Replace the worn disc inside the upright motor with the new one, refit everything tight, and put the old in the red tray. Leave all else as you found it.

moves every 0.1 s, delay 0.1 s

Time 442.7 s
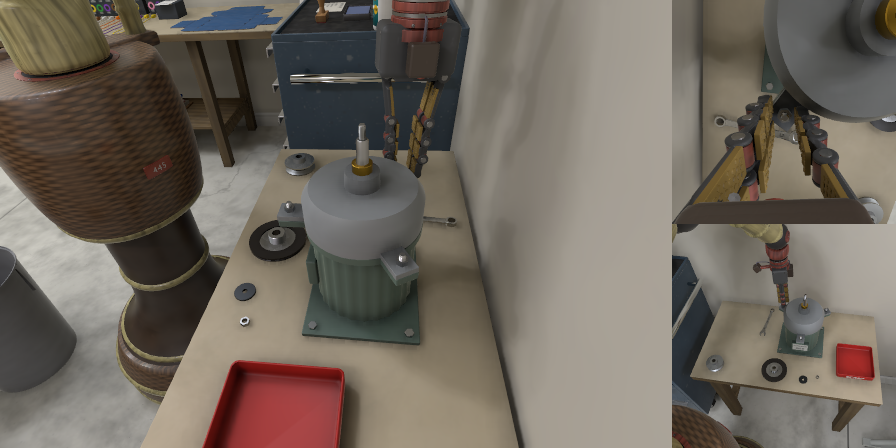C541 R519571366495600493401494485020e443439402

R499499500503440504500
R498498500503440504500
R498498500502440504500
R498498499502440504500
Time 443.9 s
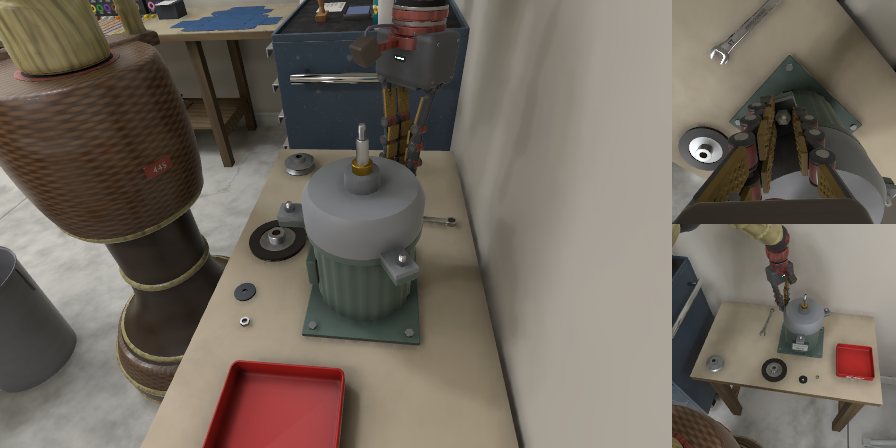C541 R519574366495600493561498421014e444440402

hold
hold
R498498500500504499497
R498498500498524499497
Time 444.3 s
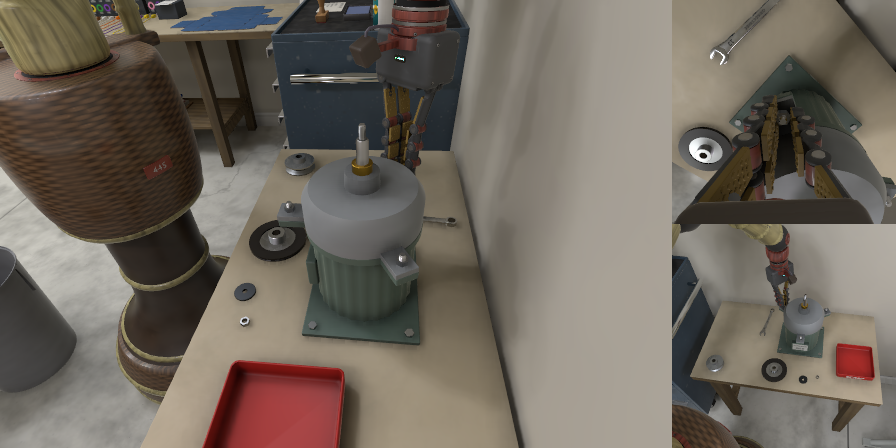C541 R519574366495600493561498421012e444440402

R499498500495546498497
R499498500493556497500
R499498500493557496500
R499498500493559495500
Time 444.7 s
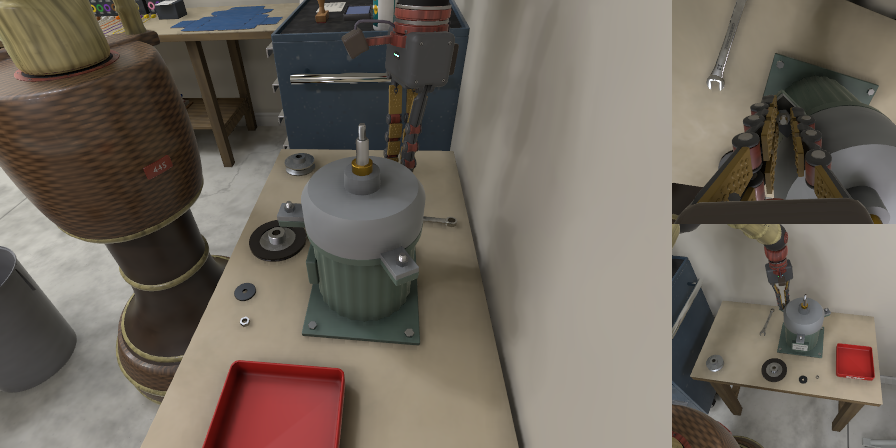C541 R519574366492599490512491401012e445440403

R499498500494560494500
R499498500494560493500
R499498500495560492500
R499498499496560492500
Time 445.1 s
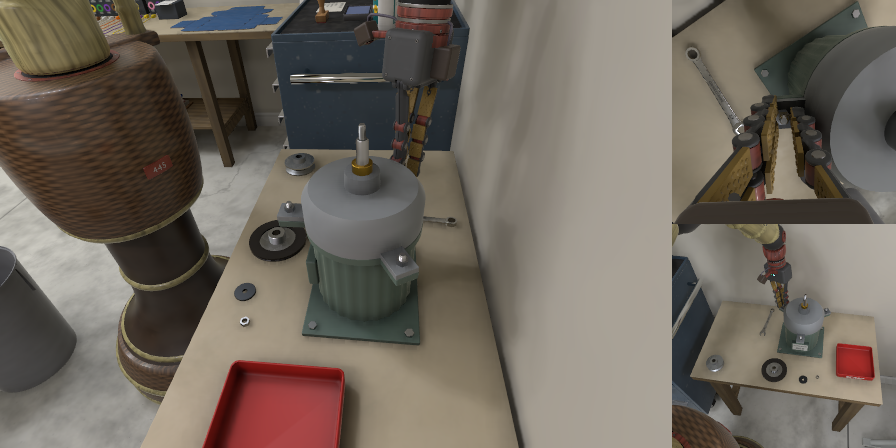C541 R518574366491599489425486435012e445441404

R499499499498560491497
R500499499499560491500
R500499499499557492500
R500499499499538495500
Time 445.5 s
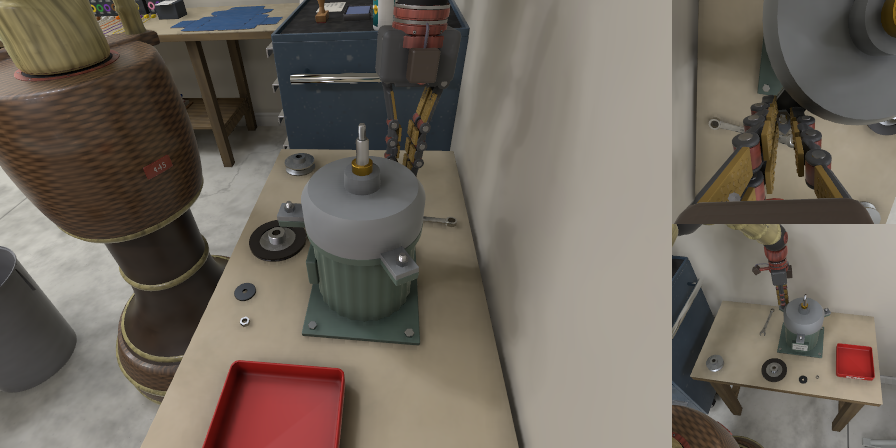C541 R518574366493599492400494505012e444441403

R500499499500516497500
hold
hold
hold
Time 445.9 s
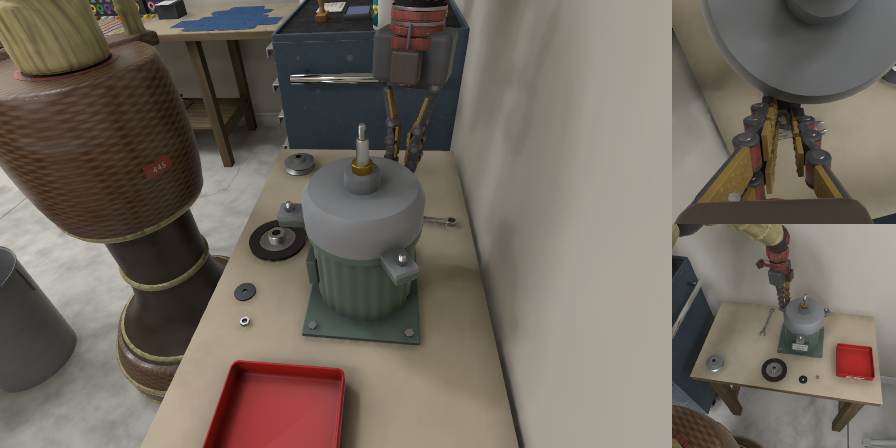C541 R518574366495600494408497539012e444441402

hold
R499498500500500500500
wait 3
R498498500500500500500
hold
hold
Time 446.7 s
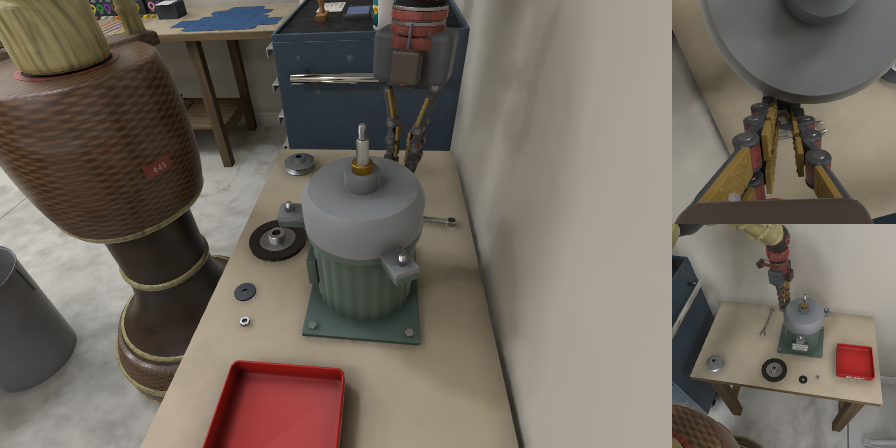C541 R518574366494600494408497540012e444441402

hold
R498498500500500500508
hold
hold
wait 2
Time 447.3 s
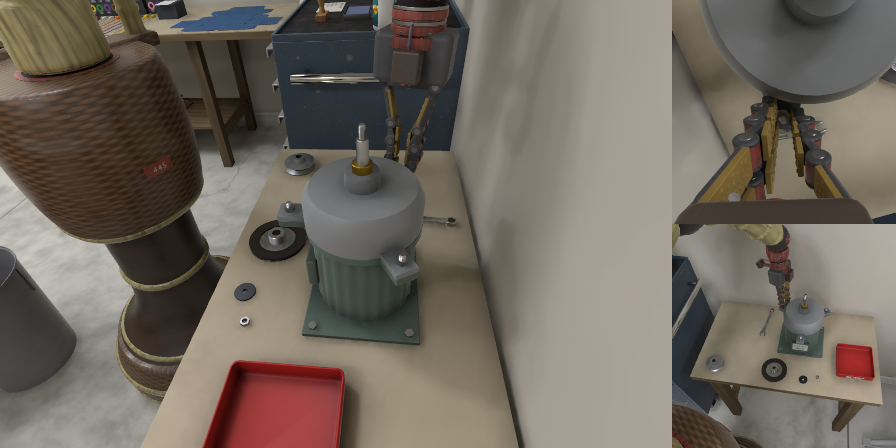C541 R518574366494600494408497540012e444441402

hold
R499498500500495499500
R500495499501475500500
R500492499502453502500
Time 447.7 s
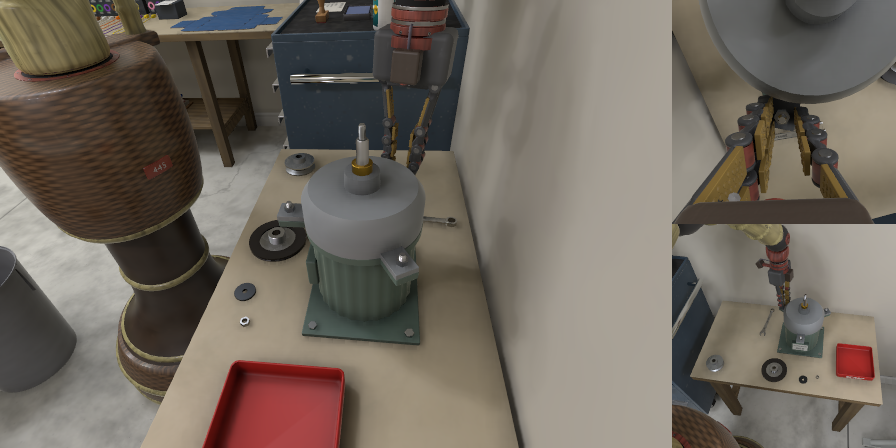C541 R518574366494600494407497537020e443440402

R501492500502442504500
R500496501502440504500
R500498501503440504500
R499498500503440504500
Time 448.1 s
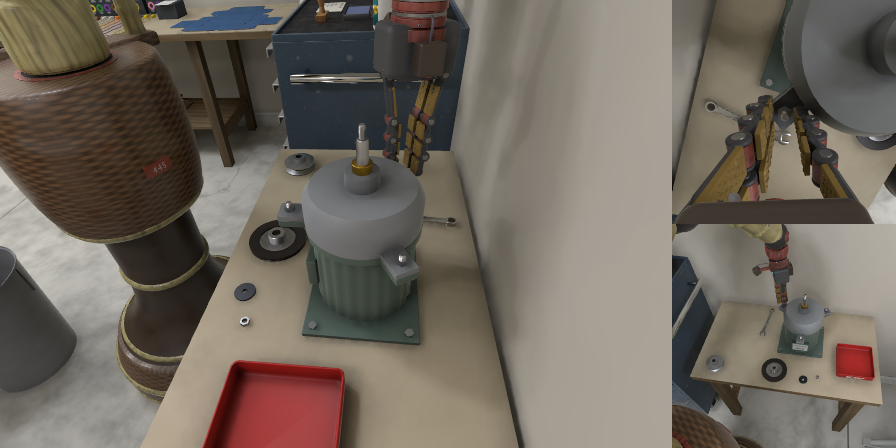C541 R519572367495600493407493464020e443439403

R499498499503440504500
R498498499502440504500
R498498499502440504500
R497499499503439505500
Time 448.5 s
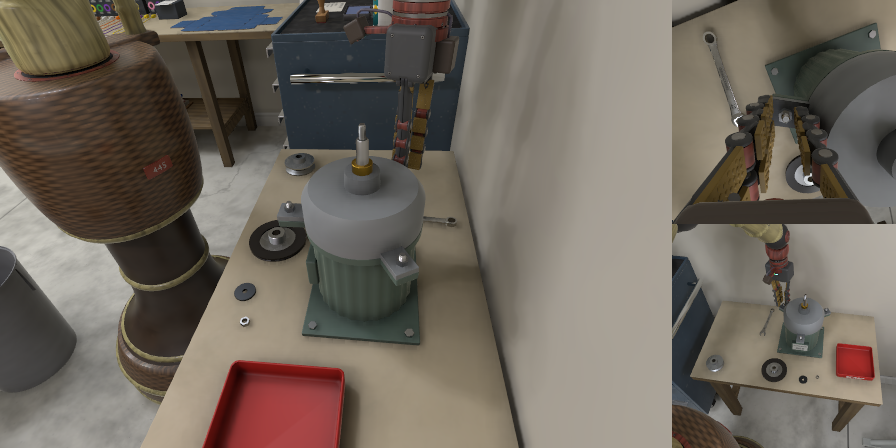C541 R519572366495600493468492406020e443439402

R497503498503439505500
R498506499503444504490
R498504500501464502500
hold
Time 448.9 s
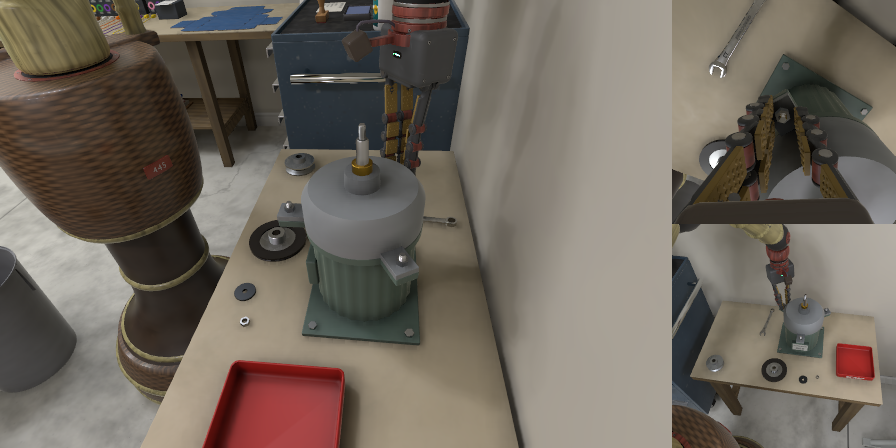C541 R518573366494600494550497414020e444440402

R498499500500498500500
hold
R499498499500500500496
hold
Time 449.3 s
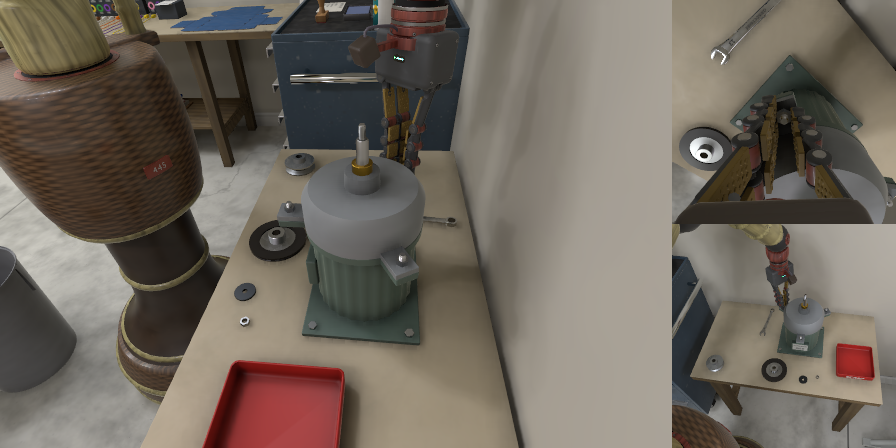C541 R518574366495600493561498421013e444440402

R499498499500500500496
R499498499500504499500
R499498499497524498500
R500498500495546497500
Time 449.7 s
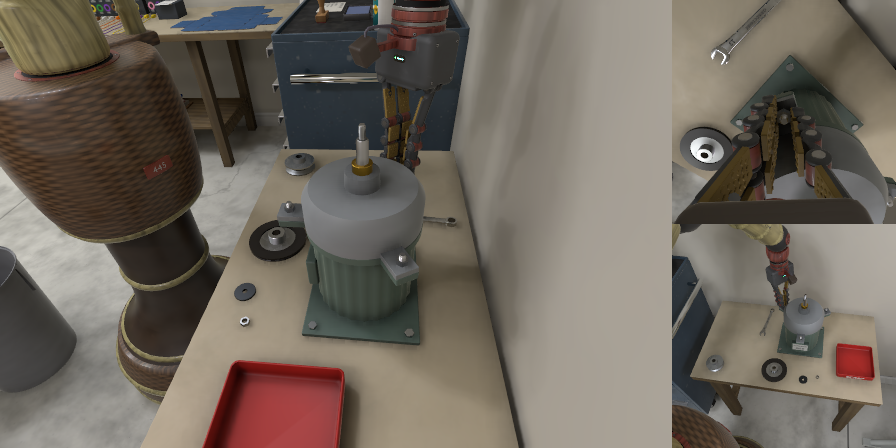C541 R518574366494600494559498420012e444440402

R500498500493557497500
R500498500493558496500
R499498499493558495500
R499498499493559494500
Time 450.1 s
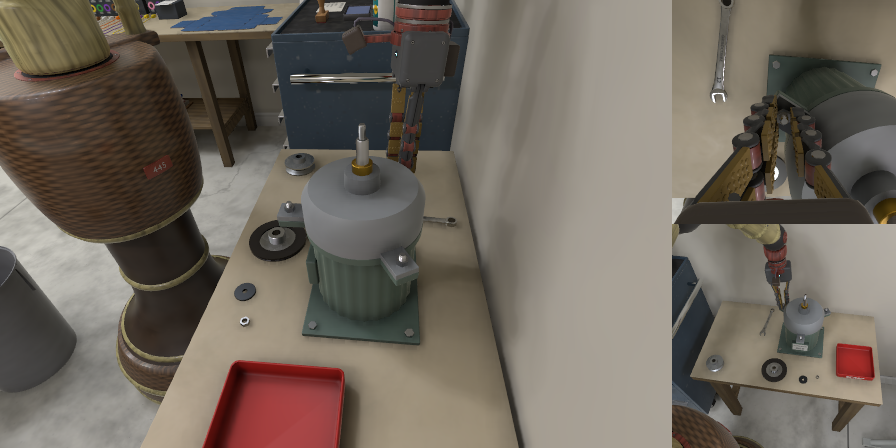C541 R519574366492599490491489401012e445441403

R499498499494560493500
R499499499495560493500
R499499499496560492500
R499499499498560491500
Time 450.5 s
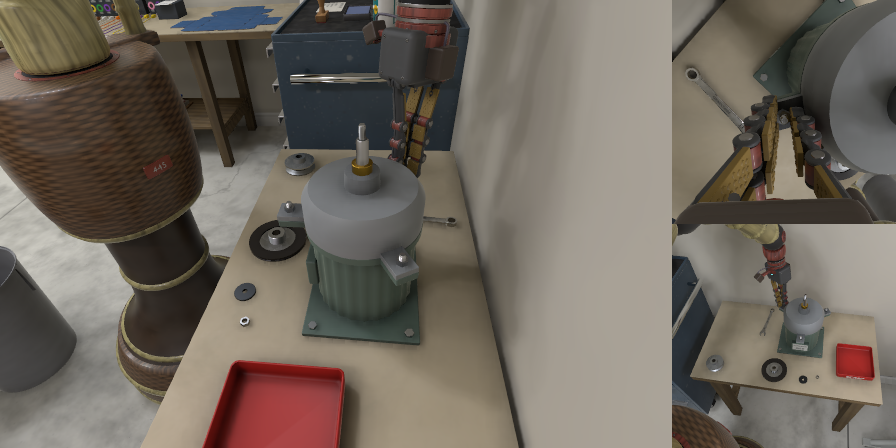C541 R518574366491599489419486444011e445441403

R499499499498560491500
R499499498499558492509
R499499499499539495500
hold
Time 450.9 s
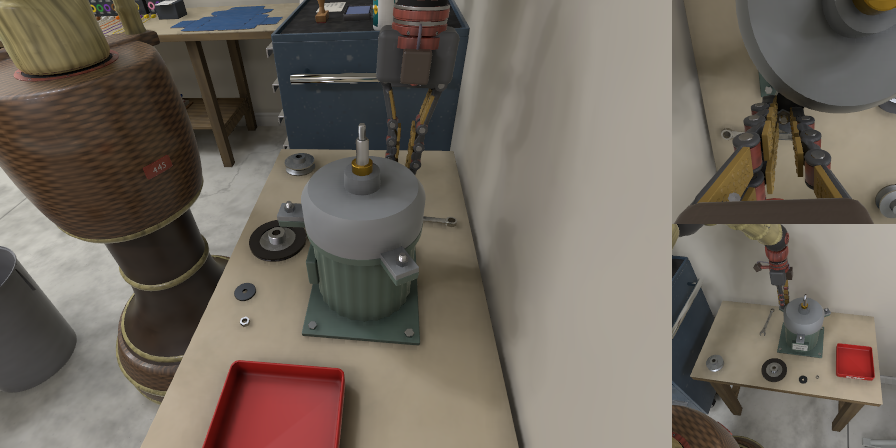C541 R518574366494600493403496525011e444441402

R500499499499503499500
hold
hold
R497498500500497500500
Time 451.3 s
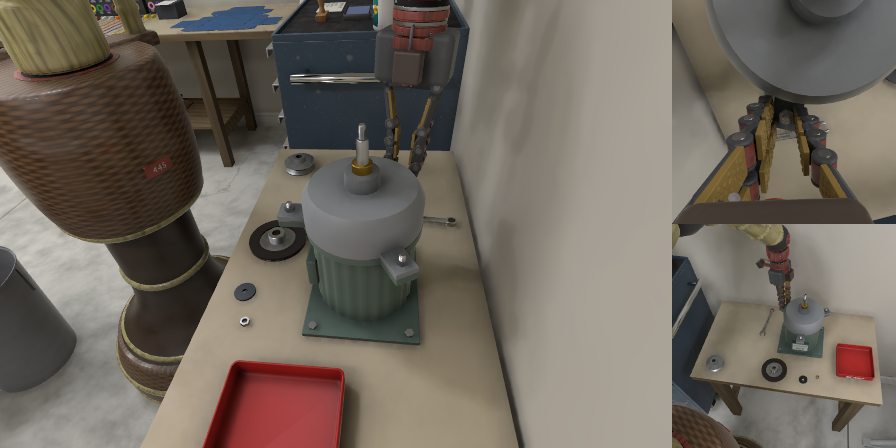C541 R519574366495600493408498539021e444441402

R497495500501478502500
R498492500502455503500
R500492501503442504500
R500496502503440504500
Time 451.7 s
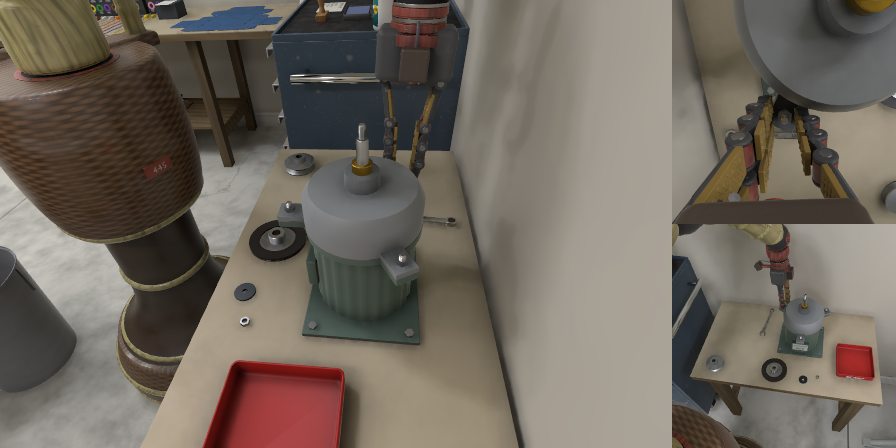C541 R519572366495600493400495509020e443440402

R500498502503440504500
R499498500503440504500
R499497499502440504500
R498498499502440504500
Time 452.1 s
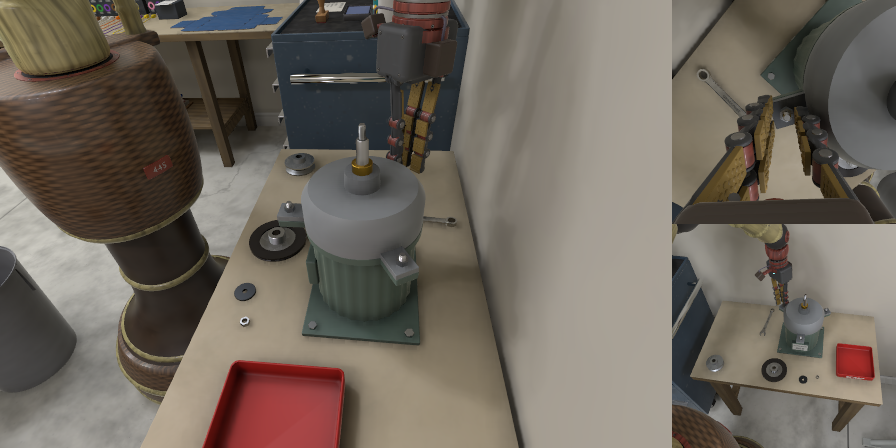C541 R519572367495600494430492430020e443439402

R498498499503440504500
R497499499503440504500
R497502498503439504500
R498505499503442504489
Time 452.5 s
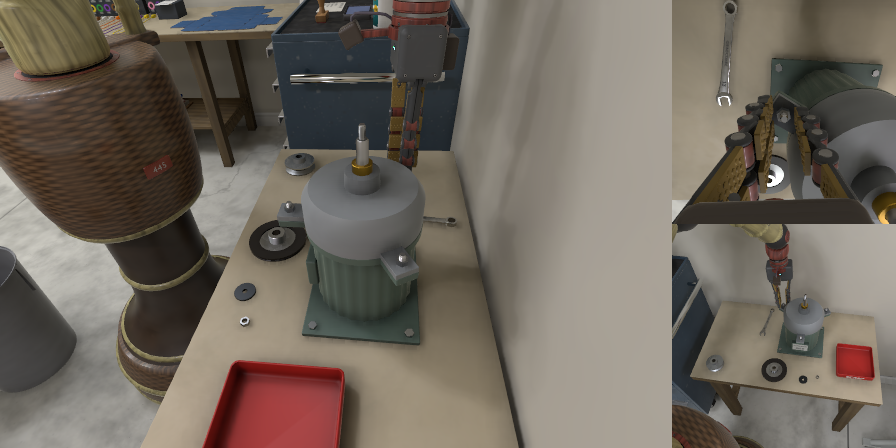C541 R519572366495600493509494401020e443439402

R498505499502462503500
R499501500500484501500
R498499500
hold
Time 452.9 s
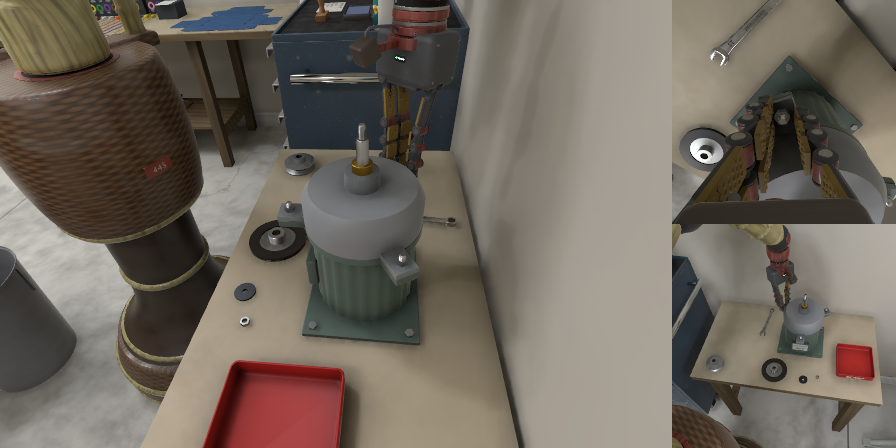C541 R519574366495600494561498421020e444440402

hold
R499499500500503500500
R499498500498522499500
R499498500496545498497
